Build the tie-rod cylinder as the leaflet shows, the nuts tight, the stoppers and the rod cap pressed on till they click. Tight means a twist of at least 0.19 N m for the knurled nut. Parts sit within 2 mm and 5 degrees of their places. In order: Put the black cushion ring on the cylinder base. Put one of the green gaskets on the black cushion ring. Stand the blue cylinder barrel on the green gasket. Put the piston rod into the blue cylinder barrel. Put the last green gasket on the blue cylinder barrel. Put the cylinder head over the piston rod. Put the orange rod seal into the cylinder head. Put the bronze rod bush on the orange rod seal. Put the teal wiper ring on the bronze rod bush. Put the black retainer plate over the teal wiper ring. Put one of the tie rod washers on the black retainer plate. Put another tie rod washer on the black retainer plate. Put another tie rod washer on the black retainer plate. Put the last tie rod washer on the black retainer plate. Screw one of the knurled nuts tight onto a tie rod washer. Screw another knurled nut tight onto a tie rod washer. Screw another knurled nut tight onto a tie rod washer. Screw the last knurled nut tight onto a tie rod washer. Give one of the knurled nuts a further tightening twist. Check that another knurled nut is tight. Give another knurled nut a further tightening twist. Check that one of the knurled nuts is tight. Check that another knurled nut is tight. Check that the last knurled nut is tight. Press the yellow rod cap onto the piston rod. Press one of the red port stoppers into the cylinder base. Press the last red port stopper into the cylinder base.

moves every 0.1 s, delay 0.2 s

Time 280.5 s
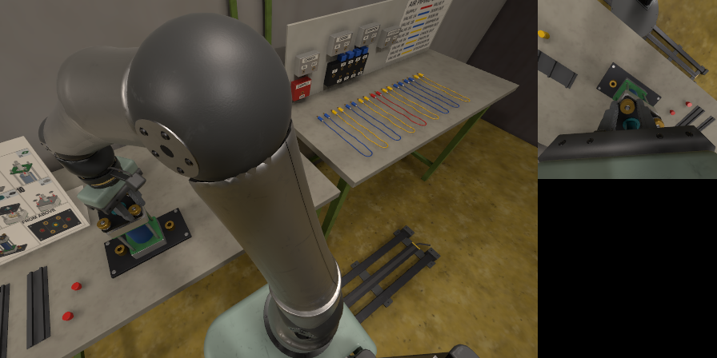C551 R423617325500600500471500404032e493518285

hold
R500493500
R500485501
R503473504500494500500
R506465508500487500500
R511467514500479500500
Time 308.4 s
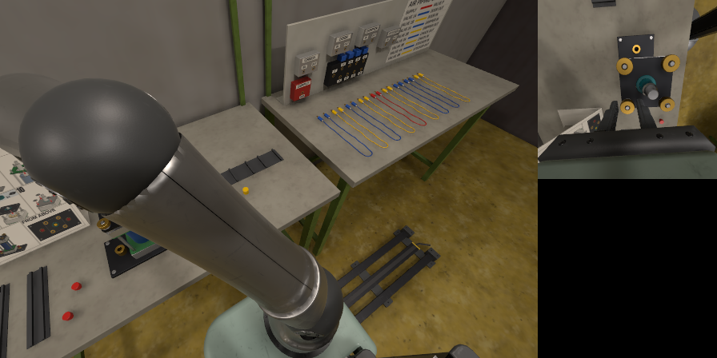C551 R399617331500600500564500423032e472527286

R500500500500446500500
R500500500500446500500
R500500500501446500500e502499505
R500500500501446500500
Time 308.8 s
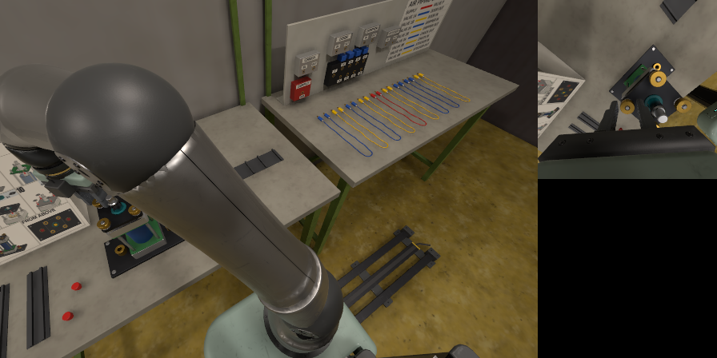C551 R399617330500600500600500495032e474526290

R500500499500446500500
R500500501500447500500
R500500501500446500500
R500500499500446500500
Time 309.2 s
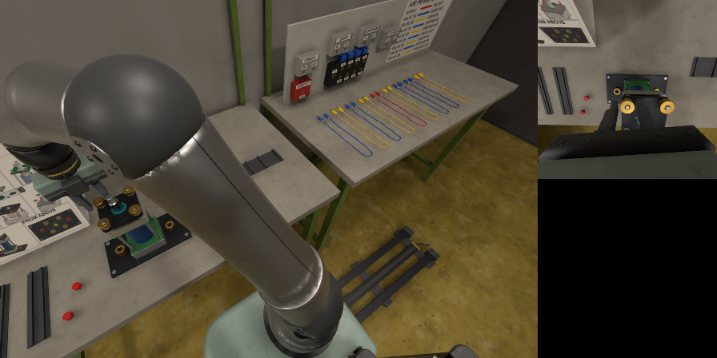C551 R399617330500600500572500570032e476526293

R500500500501446500500
R500500500501446500500
R500500500500446500500
R500501500500446499500
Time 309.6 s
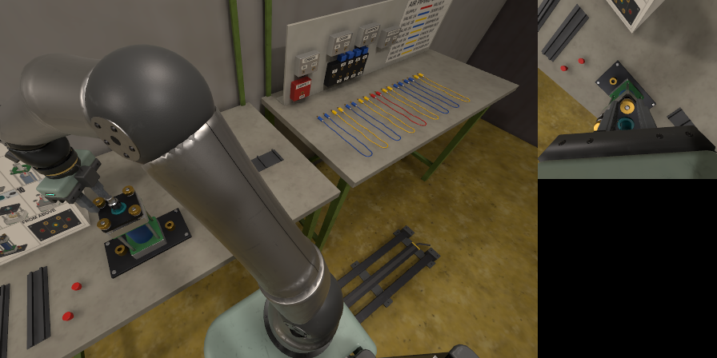C551 R399617330499600500497500600032e477526297

R500501500501446500500
R500500500501447500500
R501499500500450500468
R500500500500469500500
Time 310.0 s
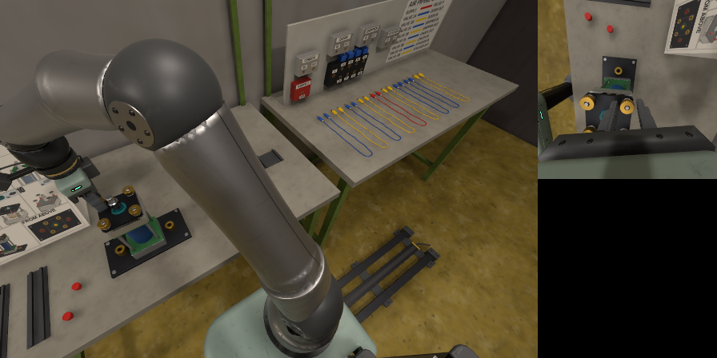C551 R399617330500600500425500566032e479527301

R500500500500489500500
hold
R500500500500504500500
R500500500500524500500
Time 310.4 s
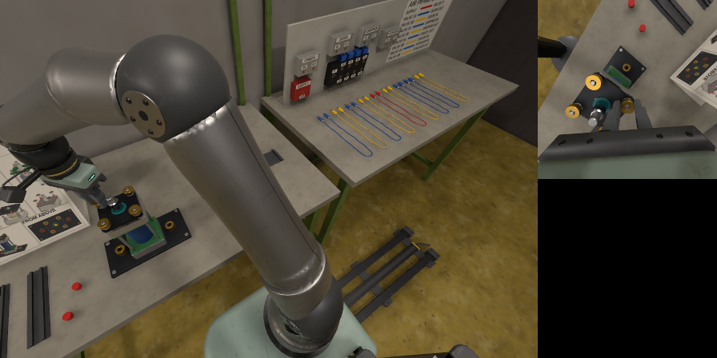C551 R399617330500600500403500523023e480527304

R500500500500544500500
R500500500500552500500
R500500500500554500500
R500500500500554500500
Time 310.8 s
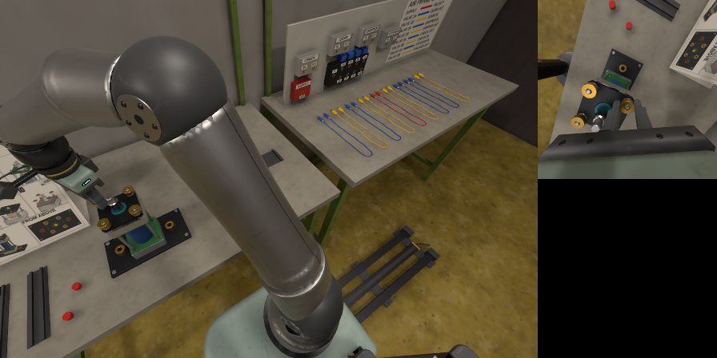C551 R399617330500600500416500555023e479527302

R500500500499554500500
R500500500499554501500e496500488
R500500500500554500500
R500500500500554500500
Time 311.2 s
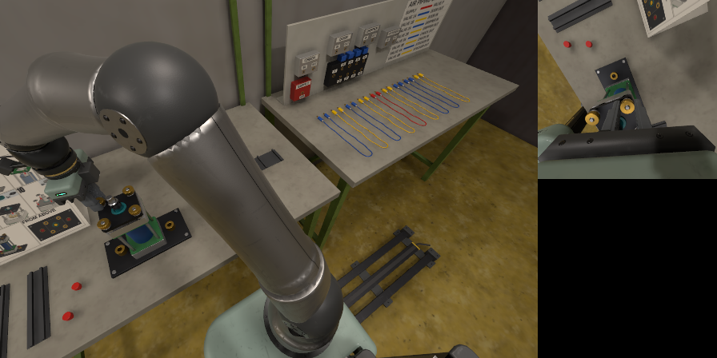C551 R399617330500600500483500599023e478526298

R500500500500554500500
R500500500499554500500
R500500500499554500500
R500500500500554500500
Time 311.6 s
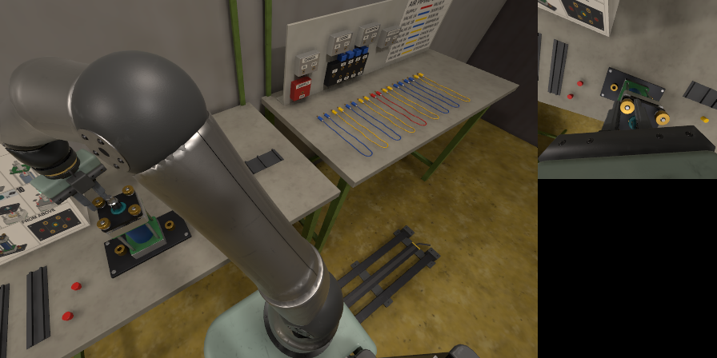C551 R399617330500600500561500579023e476526293

R500500500500554500500
R500500500500553500500
R500500500500554500500
R500500501500554501500
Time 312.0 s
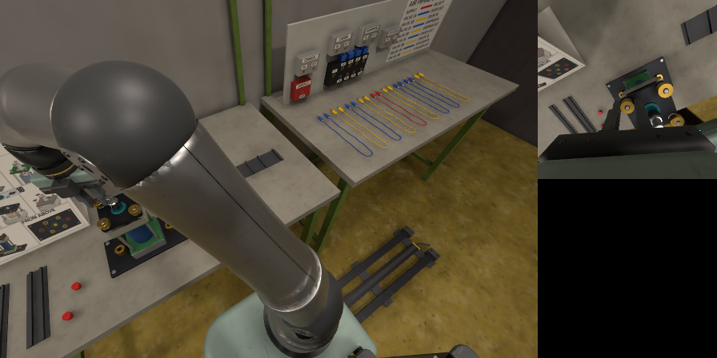C551 R399617330500600500600500509023e474527290

R500500501500554501500
R500500501500554500500
R500500500500554500500
R500500500500554500500
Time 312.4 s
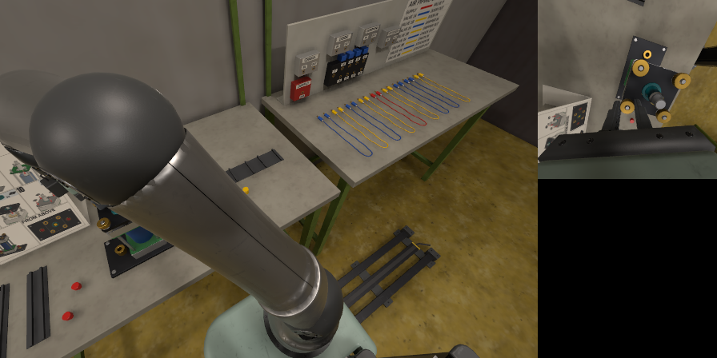C551 R399617330500600500575500434023e472527286

R500500501500554500500e493503487
R500500501500553500500
R500500501500550500500
R500500501500531500500
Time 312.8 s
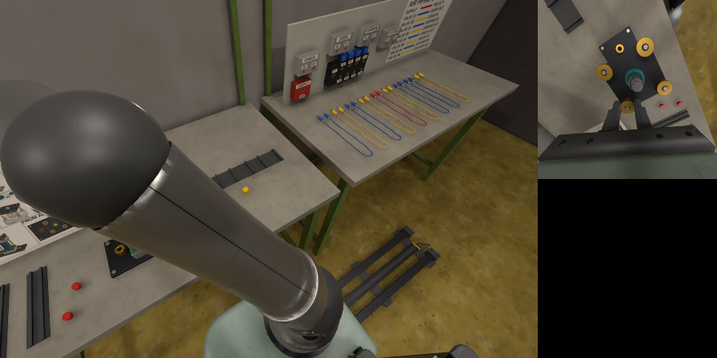C551 R399617330500600500502500400023e469528282

R500500501500511500500
hold
hold
R500500501500499500515
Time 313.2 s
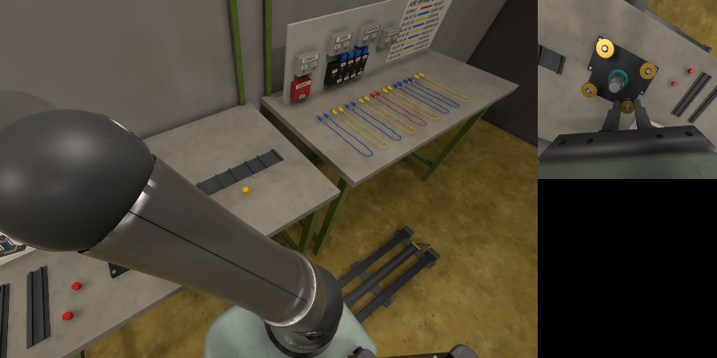C551 R399617330500600500455500411023e468529279

R500500501500499500509
hold
hold
R500500499500496500500
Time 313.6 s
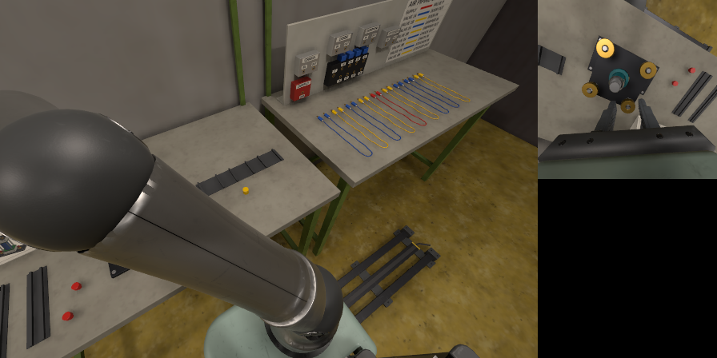C551 R399617331500600500455501411034e468529279

R500500499500477500500
R500500500500457500500
R500500501500448500500
R500500500500446500500
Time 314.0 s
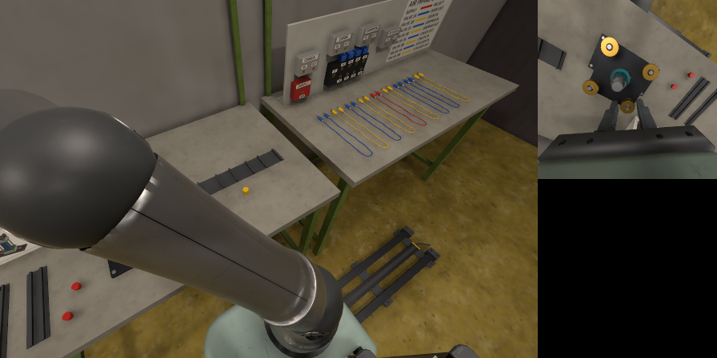C551 R399617330500600500469500405032e468529280

R500500500500446500500
R500500500500446500500
R500500500500446500500
R500500500500446500500
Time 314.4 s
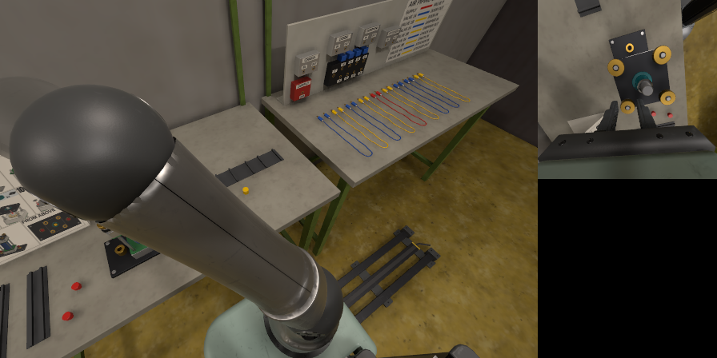C551 R399617331500600500548500412032e471527284

R500500500500446500500
R500500500500447500500
R500500500500447500500
R500500500500446500500
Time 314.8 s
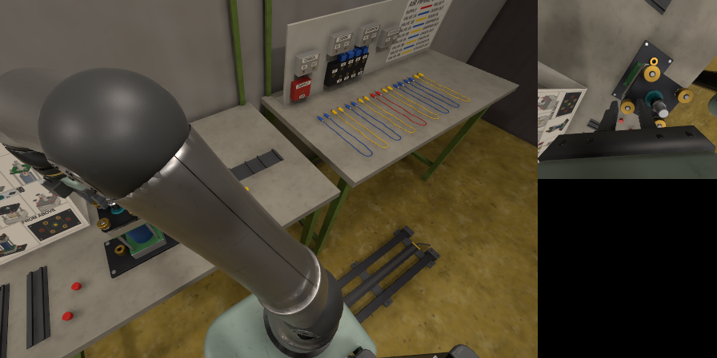C551 R399617331500600500597500475032e473527289

R500500500500446500500
R500500500500446500500
R500500500501446500500
R500500500501446500500
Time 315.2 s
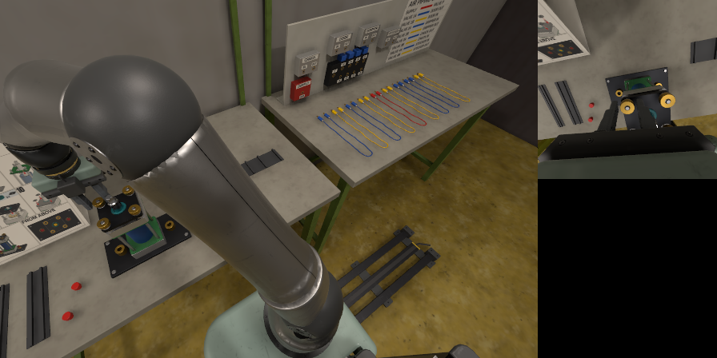C551 R399617330500600500584500554032e475526293

R501500500500446500500
R500500500500446500500e502500506
R500500500500446500500
R500500499500446500500
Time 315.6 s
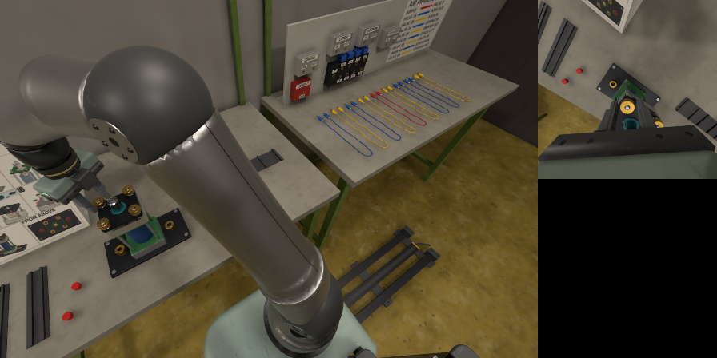C551 R399617331500600500518500598032e477526297

R501501501501447500500
R500500500501446500500
R500500500500446500500
R500500500500450500468
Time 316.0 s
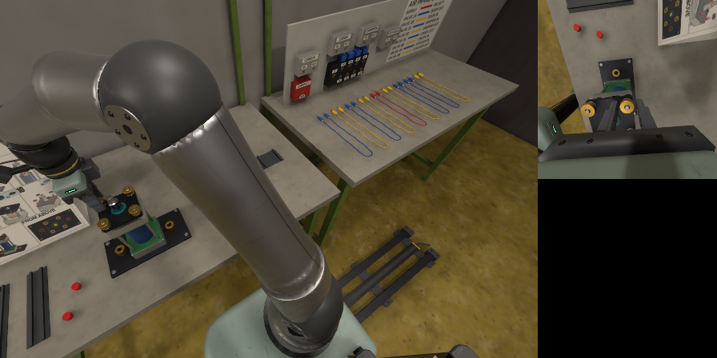C551 R399617330500600500440500580032e479526300

R500500500500469500500
hold
hold
R500500500500504500500
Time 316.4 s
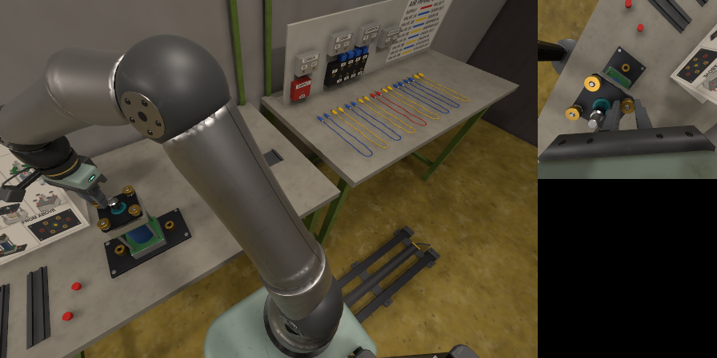C551 R399617331500600500403500525023e480527303

R500500500500523500500
R500500500500543500500
R500500500500552500500
R500500500500554500500
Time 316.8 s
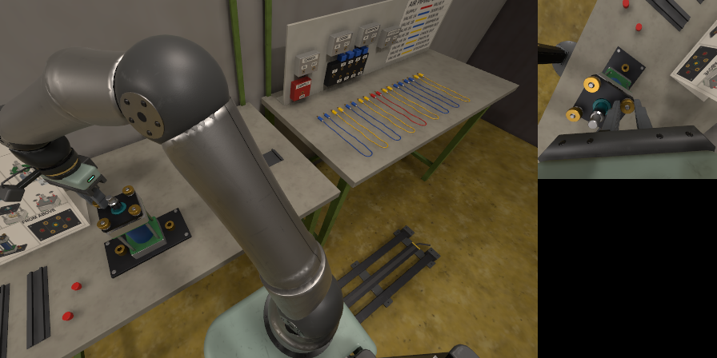C551 R399617330500600500407500538023e480527303

R500500500500554500500
R500500500500554500500
R500500500499554500500
R500500500499554500500
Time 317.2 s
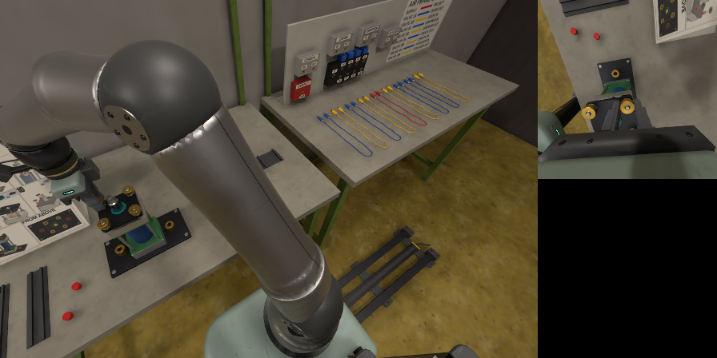C551 R399617330500600500463500593023e478526299

R500500500500554500500
R500500500500554500500
R500500500499554500500
R500500501499554500500e494501489
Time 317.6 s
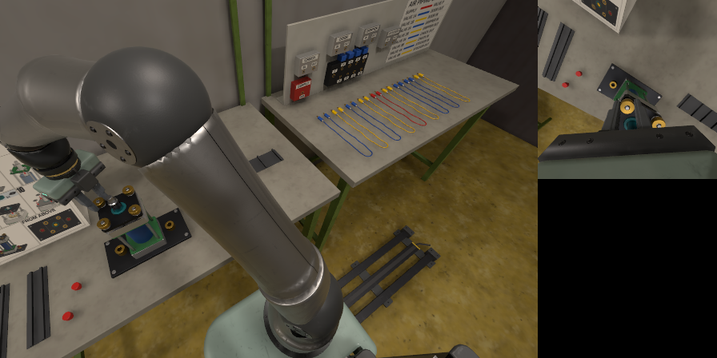C551 R399617330500600500543500590023e477526295

R500500501500554500500
R500500500500554500500
R500500500500554500500
R500500500500555500500
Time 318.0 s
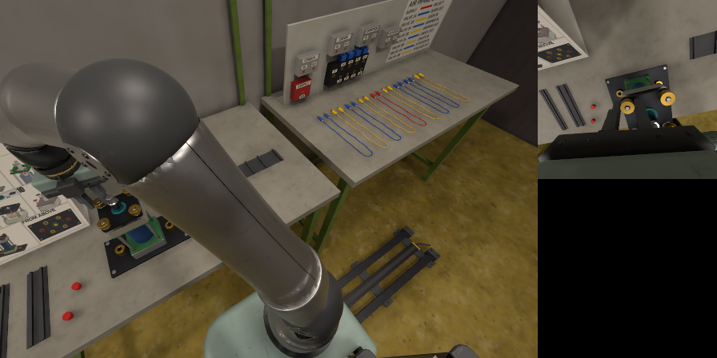C551 R399617331500600500595500530023e474527291

R500500500500555500500
R500500500500555500500
R500500500500555500500
R500500500500555501500
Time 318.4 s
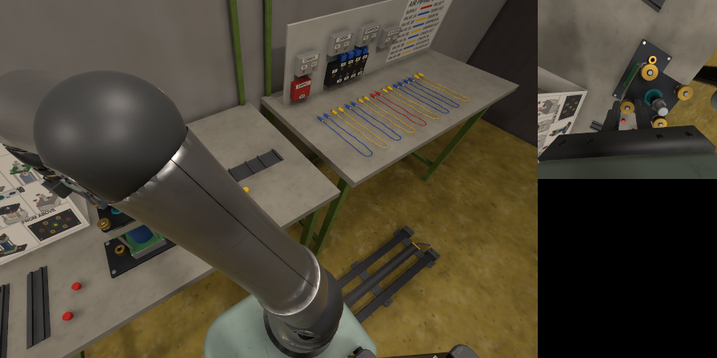C551 R399617330500600500587500451024e472527287

R500500500500555501500
R500500500500554500500
R500500501500554500500
R500500501500551500500
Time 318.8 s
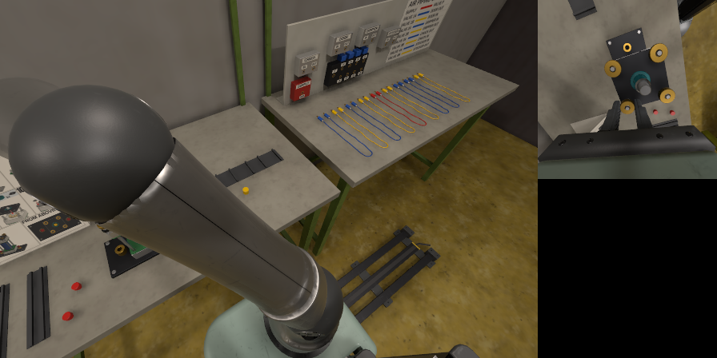C551 R399617330499600500523500403024e470528283

R500500501500533500500
hold
R500500501500502500500
hold
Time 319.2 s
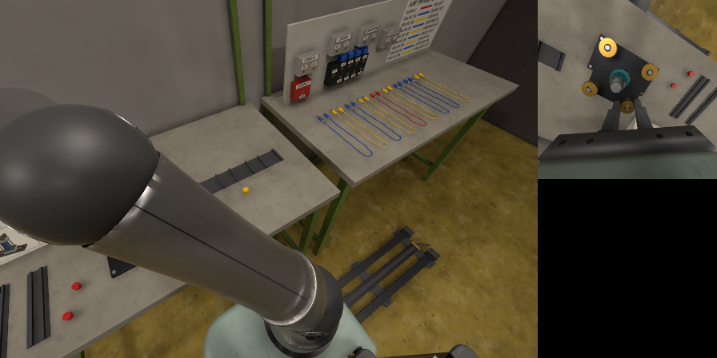C551 R399617330500600500457500410024e468529279

R500500500500500500515
R500500500500500500508
hold
hold
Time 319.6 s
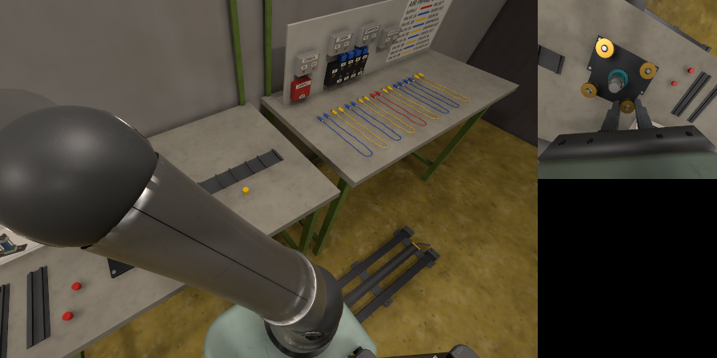C551 R399617330500600500456500410038e468529279

R500501500
hold
hold
hold
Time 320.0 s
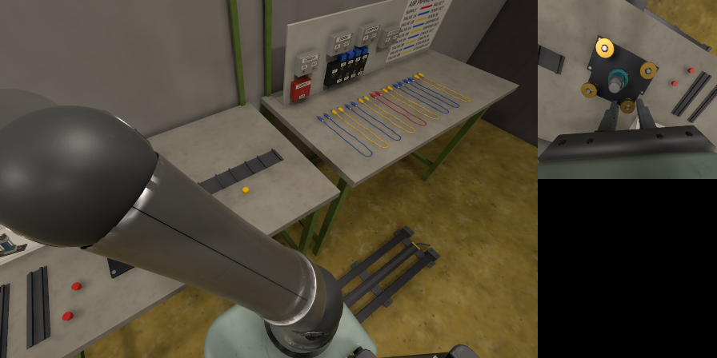C551 R399618330500600500456500410031e468529279

R500500500500500500505
hold
R500496500500487500500
R500491500500464500500
R500488501500449500505
R500487502500444500505
R502489508501443500500
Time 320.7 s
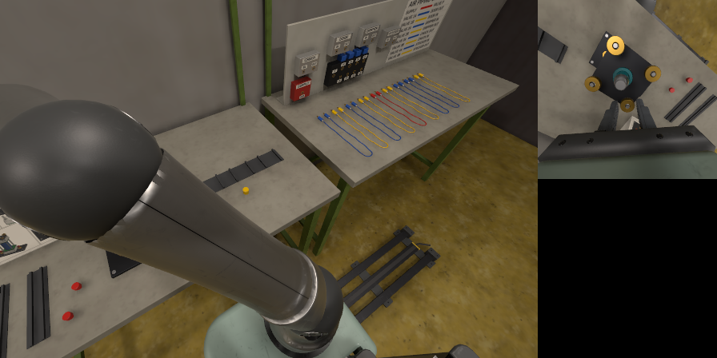C551 R399616330500600500480500402031e469528281

R506492519501443500500e505499513
R515495524500443500500e509497514
R527498521500443500500
R533499513500443500503
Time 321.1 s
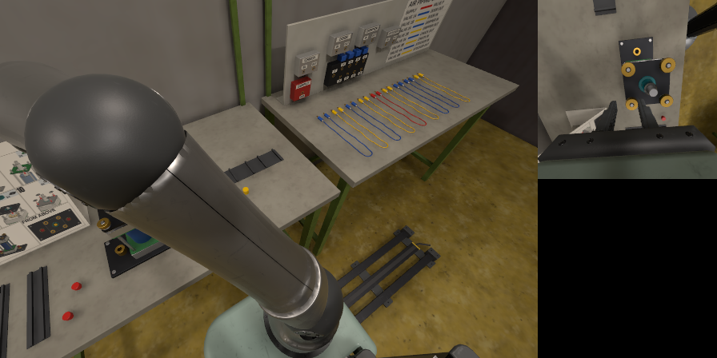C551 R400611335500600501561501421036e473527286

R527501501500443500500
R516505496500443500494
R506509498501443499500
R500511500501456499500
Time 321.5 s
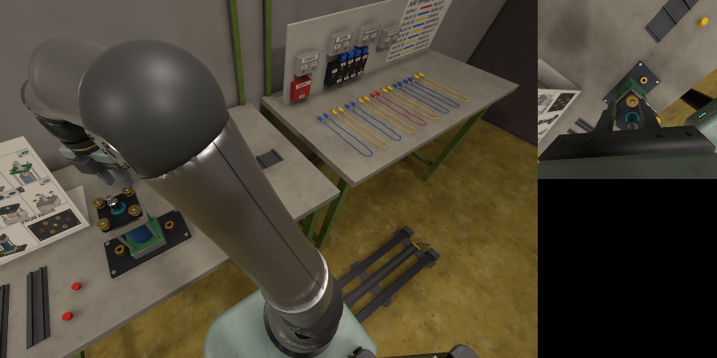C551 R412611340499600500600501495039e482523290

R498511500500479500500
R499510500
R500508500
R500504500500501500466
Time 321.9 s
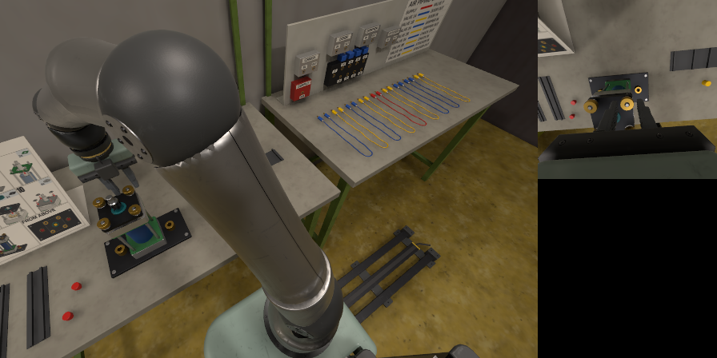C551 R414615340500600500584500554033e484522292

hold
hold
hold
R500500500500512500500
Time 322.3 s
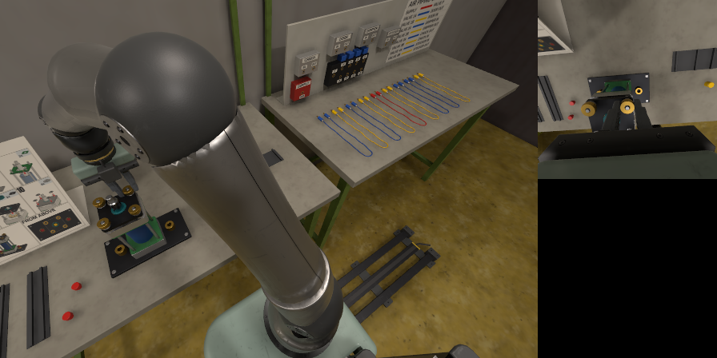C551 R413617340500600500584500554023e483523293

R500500500500535500500
R500500500500551500500
R500500500499555500500
R500500500499556500500
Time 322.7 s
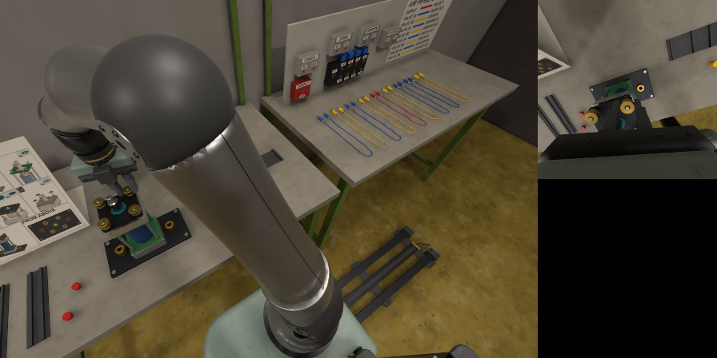C551 R413617340500600500598500522023e482523292

R500500500500556500500
R500500500500556500500e493501490
R500500500500557500500
R500500500500544500500
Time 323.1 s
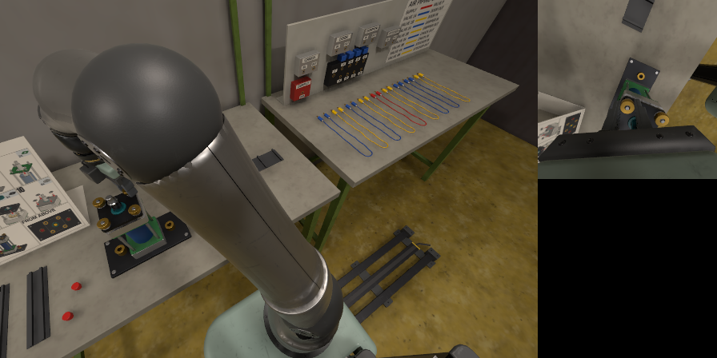C551 R413617339500600500581500442023e480523289

R500500501500521500500
R500500501500506500514
R499500500500501500510
R500500500
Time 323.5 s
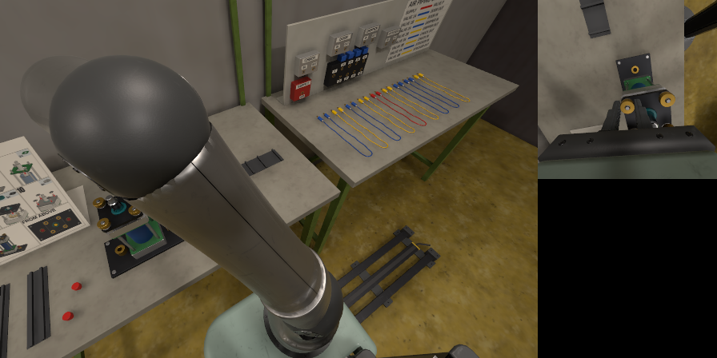C551 R414617340500600500543500410024e478524286

hold
R500497500500487500500
R500491500500464500500
R501487500500449500500
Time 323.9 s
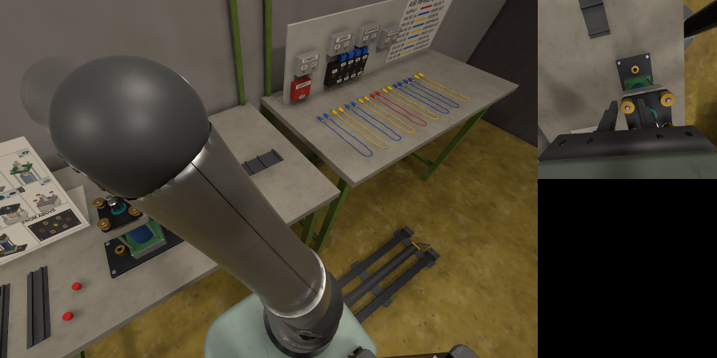C551 R413617340500600500545500411034e478524286

R502487500500444500500
R508490498500443500500
R519493495500443500500
R524496485500443500500
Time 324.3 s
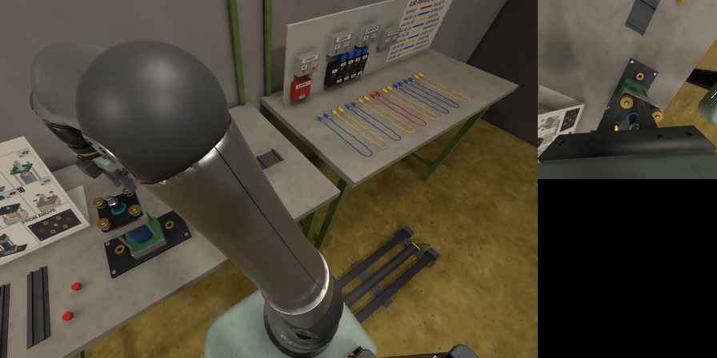C551 R414612339500600500594500467034e482522288

R521498472500443500500
R512500467500443500500
R502502473500443500500
R496506484500444500500
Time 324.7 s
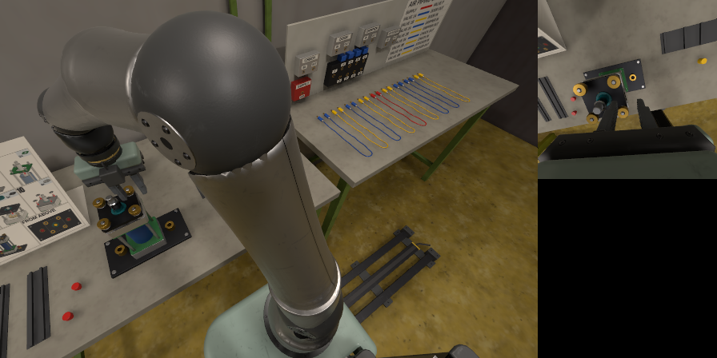C551 R423610331500600500586500551034e493518287

R497509494500444500500
R500511500500456500500
R501511502500479500500
R500510501
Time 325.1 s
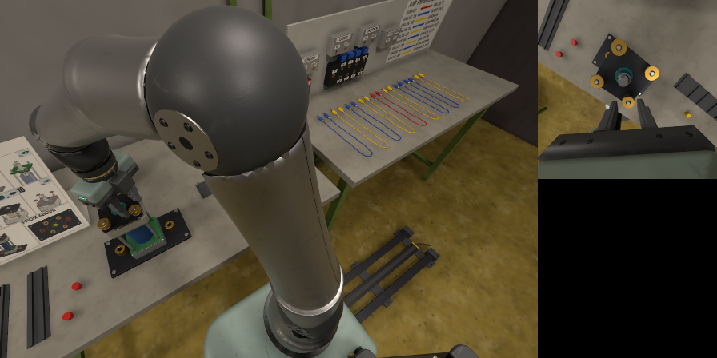C551 R422613325500600500520500598034e496517286

R500507500
R500504500500501500466
hold
hold
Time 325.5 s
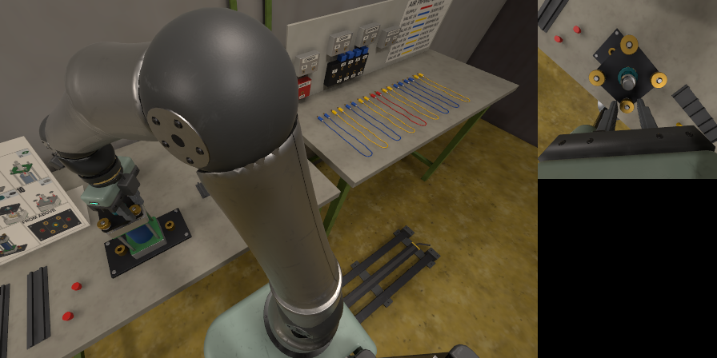C551 R423617325500600500510500600031e494518287

hold
R500500501500513500500
R500500501500535500500
R500500501500551500500
R500500501500556500500
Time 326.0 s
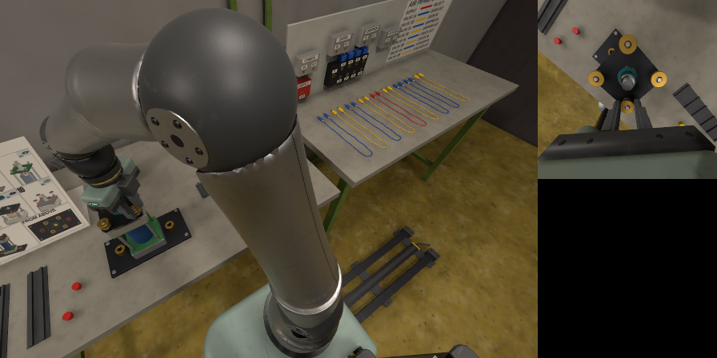C551 R423617325500600500517500598023e494518287

R500500501500557500500e496501493
R500500500500558500500
R500500500500557500500
R500500500499557500500
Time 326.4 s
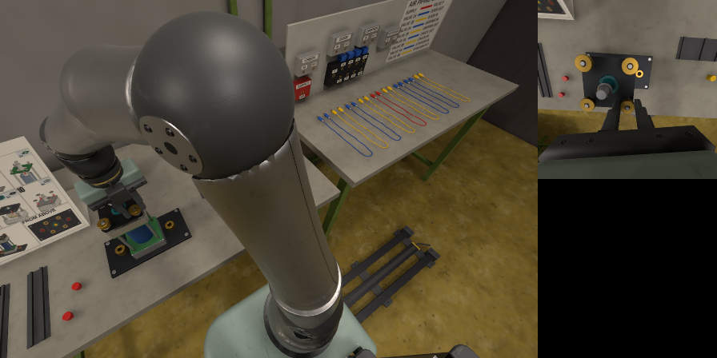C551 R422617325500600500582500557024e493518285

R500500500499544500500
R500500500500522500500
hold
hold
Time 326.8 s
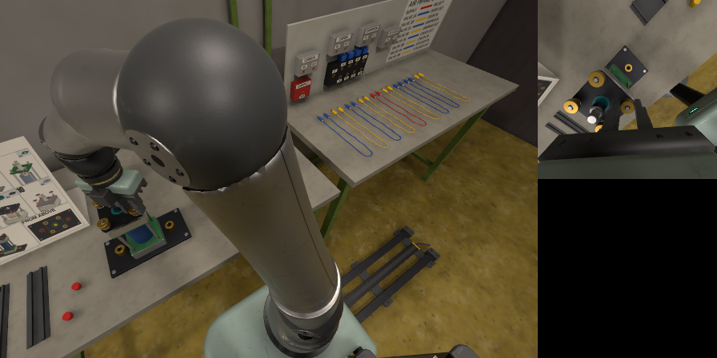C551 R423617325500600500598500482024e492518284

R500500500500500500515
R500500500500500500511
hold
hold
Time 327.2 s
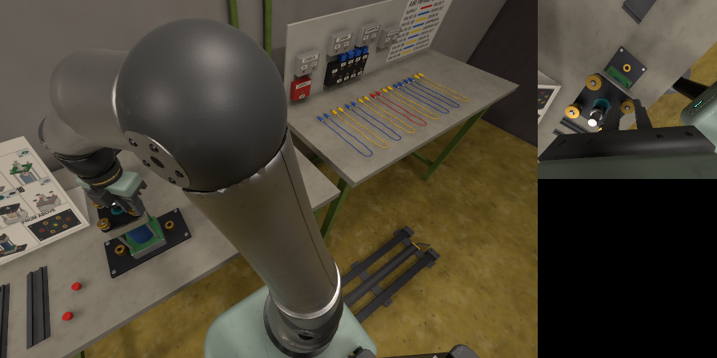C551 R423617325500600500597500477028e492518283

R500499500500497500500
R500494500500479500500
R500489500500460500500
R500487499500452500500
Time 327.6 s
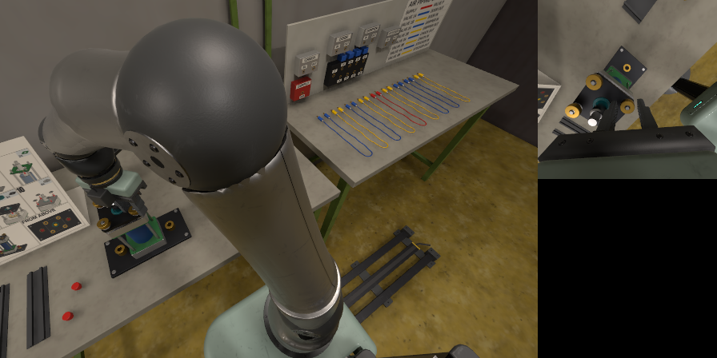C551 R423617325500600500598500479034e492518284

R500488496500451500500
R496491486500451500500
R491495477500451500500
R478498477500451500500
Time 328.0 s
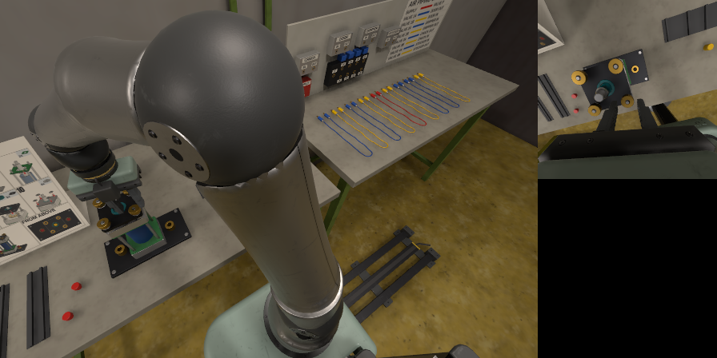C551 R423612324500600500590500544034e496517284

R468499483500451500500
R469502493500451500500
R478504502500451500500
R490507504500451500500
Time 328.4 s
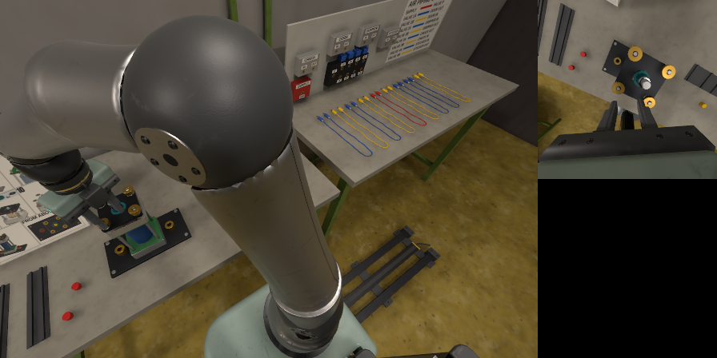C551 R414610316500600500535500594034e492518284

R497510501501455501500
R501511499501472501500
R501510500500490500500
R501508500
